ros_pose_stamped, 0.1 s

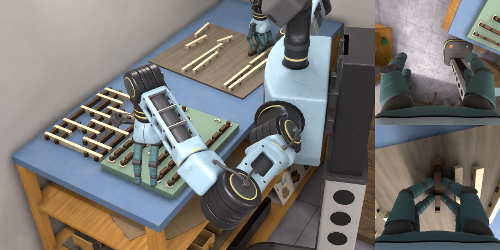R 235 -716 824, 0 0 -100, -82 57 0, 9, tips 18 -12 132, 19 13 132, -19 13 132, -19 -12 131. L 342 328 1086, 0 0 -100, 0 -100 0, 112, tips 19 65 131, 19 -65 131, -19 -65 131, -19 65 131. Base. Camera -12 1232 1911, 23 -77 -60, -97 -24 -6
right_pose: {position: {x: 0.2354, y: -0.7163, z: 0.8240}, orientation: {x: -0.461, y: 0.887, z: -0.002, w: 0.002}}
right_gripper: {position: 0.0087}
right_thumb: {thumb_x: 0.0184, thumb_y: -0.0122, thumb_z: 0.1316}
right_index: {index_x: 0.0186, index_y: 0.0126, index_z: 0.1319}
right_middle: {middle_x: -0.0186, middle_y: 0.0126, middle_z: 0.1316}
right_ring: {ring_x: -0.0186, ring_y: -0.0125, ring_z: 0.1314}
left_pose: {position: {x: 0.3417, y: 0.3283, z: 1.0861}, orientation: {x: -1.000, y: 0.000, z: 0.001, w: 0.001}}
left_gripper: {position: 0.1117}
left_thumb: {thumb_x: 0.0186, thumb_y: 0.0651, thumb_z: 0.1311}
left_index: {index_x: 0.0186, index_y: -0.0650, index_z: 0.1311}
left_middle: {middle_x: -0.0186, middle_y: -0.0650, middle_z: 0.1311}
left_ring: {ring_x: -0.0186, ring_y: 0.0651, ring_z: 0.1311}
base: {forward: 0.0000, left: 0.0000, turn_left: 0.000}

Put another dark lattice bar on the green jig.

right_pose: {position: {x: 0.2354, y: -0.7164, z: 0.8238}, orientation: {x: -0.461, y: 0.887, z: -0.002, w: 0.002}}
right_gripper: {position: 0.0000}
right_thumb: {thumb_x: 0.0184, thumb_y: -0.0001, thumb_z: 0.1255}
right_index: {index_x: 0.0186, index_y: -0.0065, index_z: 0.1223}
right_middle: {middle_x: -0.0186, middle_y: -0.0055, middle_z: 0.1226}
right_ring: {ring_x: -0.0186, ring_y: 0.0056, ring_z: 0.1229}
left_pose: {position: {x: 0.3416, y: 0.3282, z: 1.0862}, orientation: {x: -1.000, y: 0.000, z: 0.001, w: 0.000}}
left_index: {index_x: 0.0186, index_y: -0.0651, index_z: 0.1310}
left_middle: {middle_x: -0.0186, middle_y: -0.0651, middle_z: 0.1311}
left_ring: {ring_x: -0.0186, ring_y: 0.0651, ring_z: 0.1310}
base: {forward: 0.0001, left: 0.0000, turn_left: 0.000}
